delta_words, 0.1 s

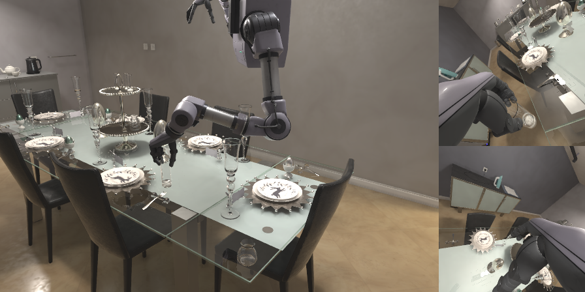R -89 -19 1721, 0 100 0, -99 0 -12, 96, tips 15 -12 123, 26 105 124, 5 106 125, -16 106 122, -40 102 103. L -197 476 1110, 1 100 0, 87 -1 -49, 32, tips 15 -22 124, 22 -68 125, 5 -69 126, -12 -42 56, -28 -39 52. Base. Camera 791, 0 35 94, 100 0 0

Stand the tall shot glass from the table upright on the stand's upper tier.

R right 0 L left 37 up 38 near 18 ccw 9 close 15t501488498i500505499m500506498r500499499l500500499
